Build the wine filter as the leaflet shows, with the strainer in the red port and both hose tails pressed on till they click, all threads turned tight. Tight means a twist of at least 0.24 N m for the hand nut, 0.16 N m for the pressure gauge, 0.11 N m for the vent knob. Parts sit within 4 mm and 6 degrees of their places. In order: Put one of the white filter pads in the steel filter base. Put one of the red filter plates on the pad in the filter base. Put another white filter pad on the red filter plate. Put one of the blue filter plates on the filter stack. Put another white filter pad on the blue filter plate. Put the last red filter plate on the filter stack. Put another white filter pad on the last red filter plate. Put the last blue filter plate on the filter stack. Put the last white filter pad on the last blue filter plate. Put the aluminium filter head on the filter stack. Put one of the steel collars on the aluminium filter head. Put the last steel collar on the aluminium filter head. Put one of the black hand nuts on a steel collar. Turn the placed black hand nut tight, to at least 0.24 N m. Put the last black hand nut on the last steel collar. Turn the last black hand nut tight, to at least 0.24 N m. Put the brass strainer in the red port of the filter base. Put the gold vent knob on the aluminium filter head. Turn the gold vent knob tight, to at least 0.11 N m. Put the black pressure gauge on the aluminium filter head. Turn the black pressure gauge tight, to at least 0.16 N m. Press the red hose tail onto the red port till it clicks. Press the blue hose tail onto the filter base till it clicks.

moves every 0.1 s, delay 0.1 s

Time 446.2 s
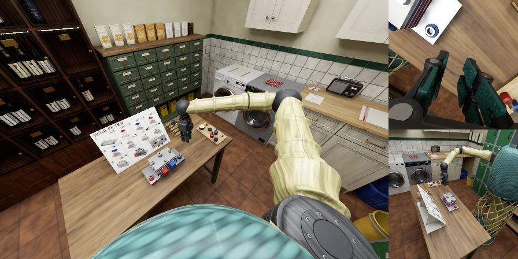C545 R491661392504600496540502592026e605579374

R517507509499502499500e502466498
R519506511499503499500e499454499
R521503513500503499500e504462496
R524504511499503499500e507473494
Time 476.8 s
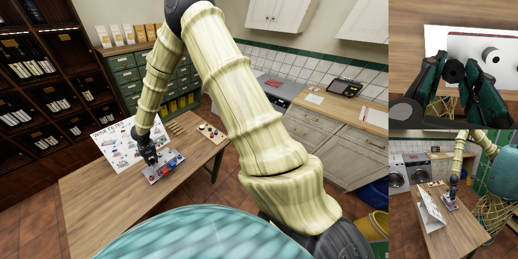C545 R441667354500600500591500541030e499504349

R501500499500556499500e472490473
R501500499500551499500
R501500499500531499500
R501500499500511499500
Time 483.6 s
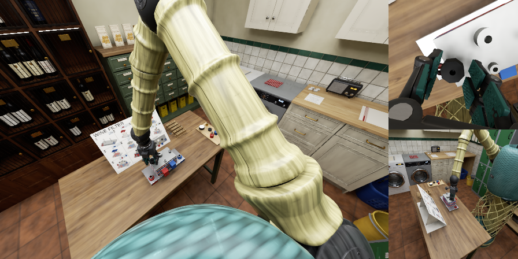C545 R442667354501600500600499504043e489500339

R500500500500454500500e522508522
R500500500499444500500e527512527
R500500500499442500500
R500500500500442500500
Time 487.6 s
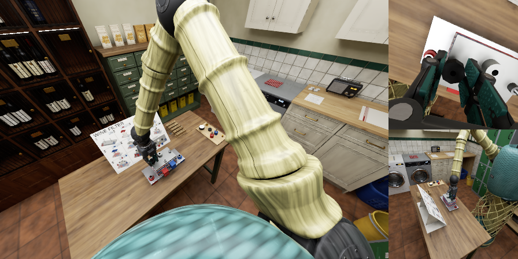C545 R441667354500600500573500568031e496503345

R501501499500558499500e472493473
R501501499500557499500
R501501499500540499500
R501501499500518499500
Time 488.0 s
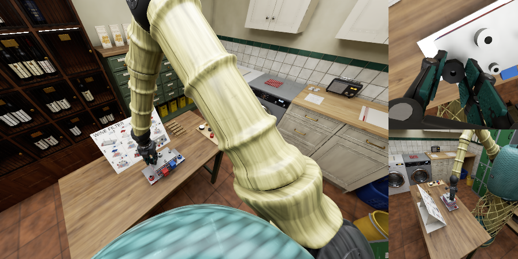C545 R441667354500600500600500492031e485499335

hold
hold
R501501499500502499505
hold
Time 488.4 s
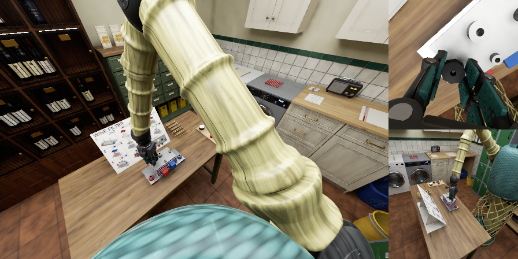C545 R441667354500600500598500478030e483499333

R501500499499501499510
R501498499499501499505
R500493500500501500503
R500487500e511491501
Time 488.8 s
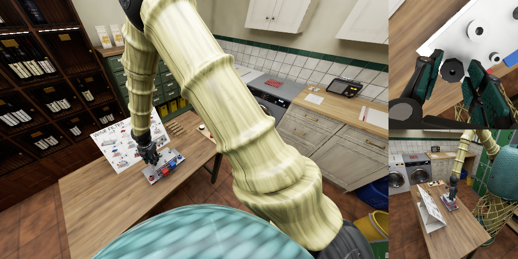C545 R442667354500600499597499478039e484499333

R502481501500500500500e522489507
R507477506500497500500e533489514
R514479514500494500500e544492523
R524484524500489500500e557500535
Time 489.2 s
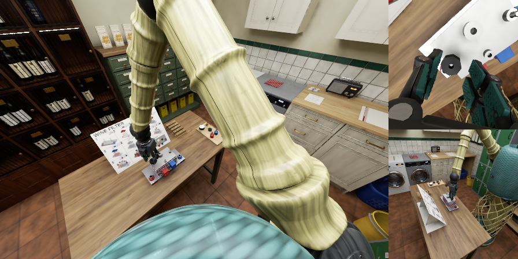C545 R443660355500600500598499479044e493494336

R533491533500485500500e562507538
R540497540500482500500e561510535
R544500543500480500504e559512531
R545499544500479500500e559513527
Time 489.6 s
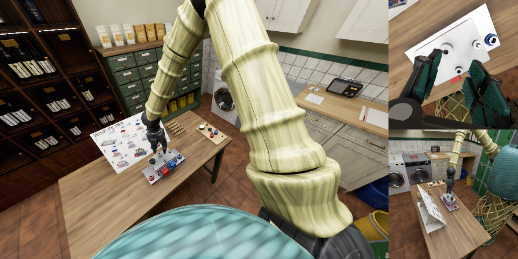C545 R456655368500600500600500500044e517496350

R545500544500480499500
R545500544500480499500
R545500545500479500500
R546500544500479500500e557519513
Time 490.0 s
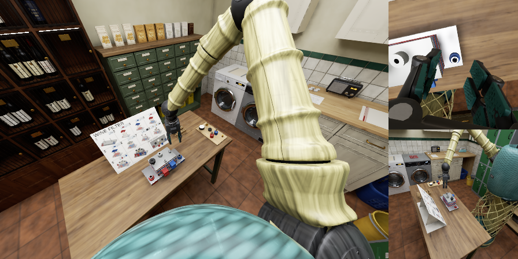C545 R475655387501600499595500530048e544502361

R545501543501480500500
R544500543501480500500
R544499544500479499500
R545500545500479499500
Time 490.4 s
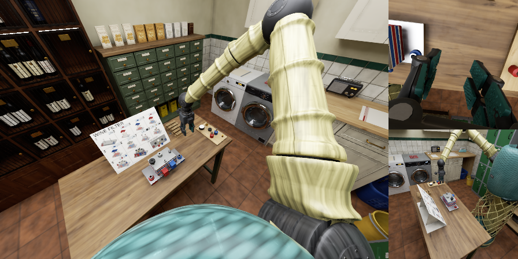C545 R495655406500600499582500558048e569512366

R545501545501480500500e540522502
R545500544501480500500e536521501
R543502542501480500500e531523502
R540510539501481500500
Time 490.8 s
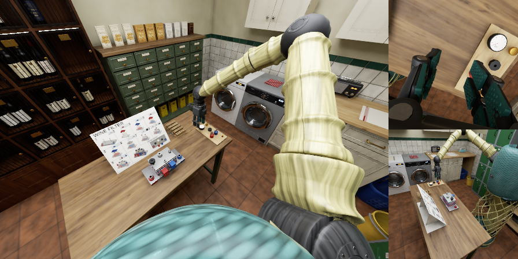C545 R514655425501600499560501580048e587522367

R535521535500483500500
R529534530500486499500
R523543524501489499500
R518545518501491500500
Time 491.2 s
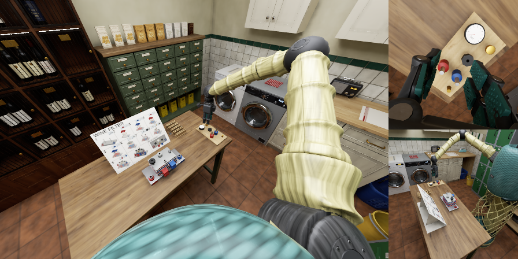C545 R530664441501600498538501592048e595536370

R513539513501494500500
R509529509501496500500
R504518506502497500500
R500509502
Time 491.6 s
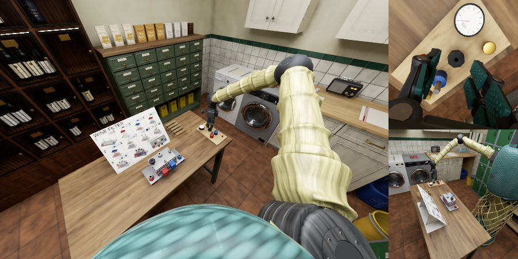C545 R537681447501600498529501596048e595549374

R499502500
R499500499500500500500
hold
hold
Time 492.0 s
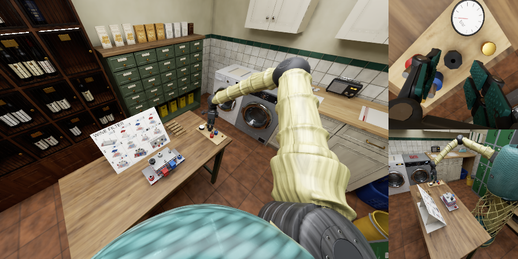C545 R538684448501600499527500596048e595550375

hold
hold
hold
R498498499
hold
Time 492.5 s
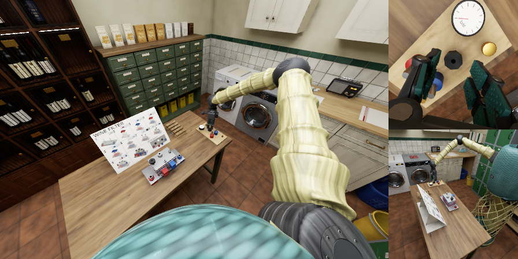C545 R538684448501600499527500596048e595550375

hold
hold
R500503499
R500508499
R499515499
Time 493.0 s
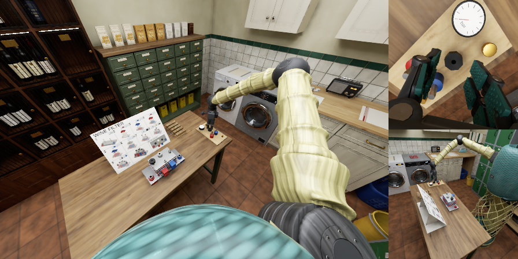C545 R537684448501600499527500596048e594550375

R499519500e493510504
R499520500e492509504
R500517499
R500510499
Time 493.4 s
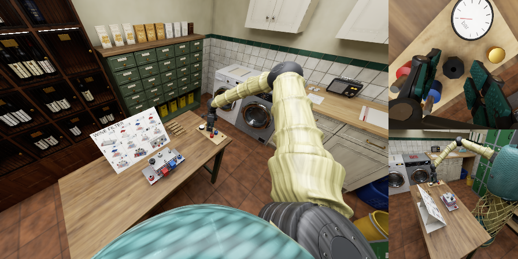C545 R537692448501600499527501596048e592554376

R500504500
R499501500
hold
hold
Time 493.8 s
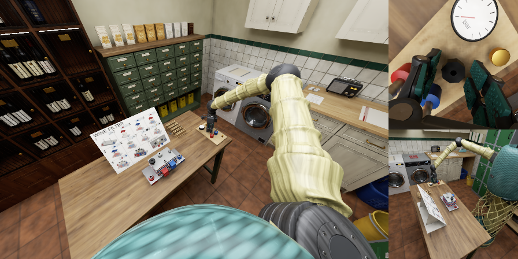C545 R537694448501600499527501596048e591556377

R500499499500500500476
hold
hold
hold
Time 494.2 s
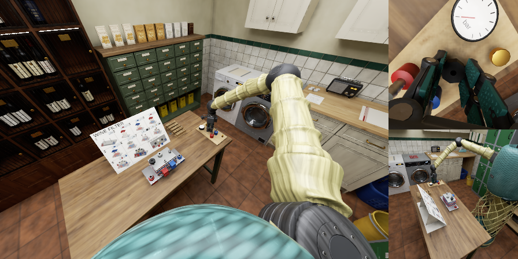C545 R537694448501600499527501596031e591556377

hold
hold
R500500499500500500490
hold
hold
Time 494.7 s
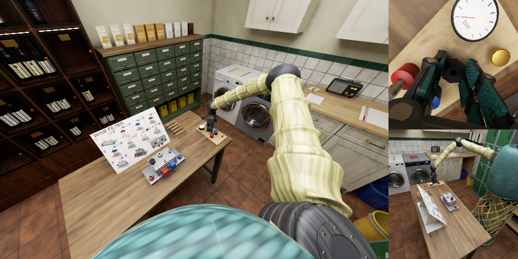C545 R537694448501600499527501596031e591556377

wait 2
R499497500
R499492499
R497484498500498500500
R495476495500494500500
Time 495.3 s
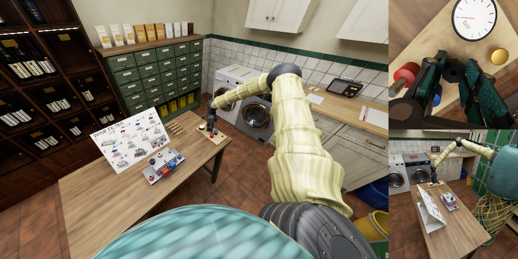C545 R537693447501600499527501596031e591555377

R488467489500487500500
R481462481500478500500
R474457475500470500500
R469455470500464500500
